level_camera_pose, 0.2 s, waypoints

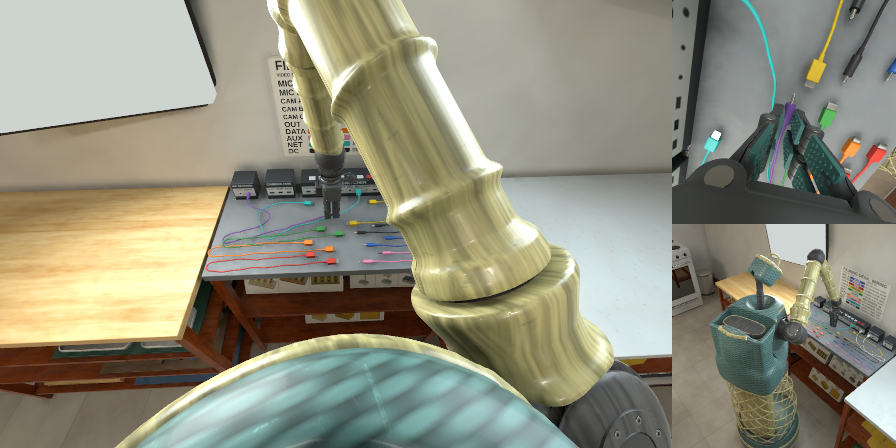R -15 649 622, 0 100 1, 12 1 -99, 11. Base. Head -24 49. Camera 702, 0 75 66, 100 0 0
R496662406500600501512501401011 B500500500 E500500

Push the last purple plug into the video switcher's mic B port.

R498653408500600500534500406000
